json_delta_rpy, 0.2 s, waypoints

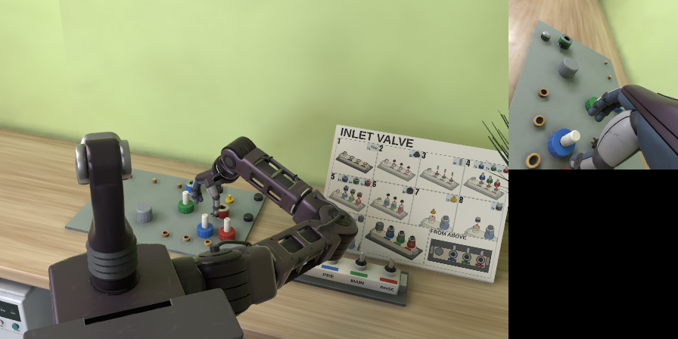R 517 -281 96, -1 0 -100, 94 35 -1, 53, tips 13 7 105, 20 72 105, 6 72 105, -8 34 55, -18 33 50. Base. Camera -581 62 877, 79 -33 -51, -36 -93 5

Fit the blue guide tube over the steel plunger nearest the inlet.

{"arm": {"position": {"x": 2.7, "y": 3.5, "z": -10.7}, "rotation": {"roll": -0.1, "pitch": -0.4, "yaw": 0.0}, "thumb": {"thumb_x": 0.0, "thumb_y": -0.6, "thumb_z": -0.7}, "index": {"index_x": 0.7, "index_y": 0.5, "index_z": -0.6}, "middle": {"middle_x": -0.1, "middle_y": 0.5, "middle_z": -0.5}, "ring": {"ring_x": 0.0, "ring_y": 0.1, "ring_z": 0.1}, "little": {"little_x": 0.6, "little_y": 0.0, "little_z": -0.6}}, "base": {"forward": 0.1, "left": -0.2, "turn_left": 0.0}}
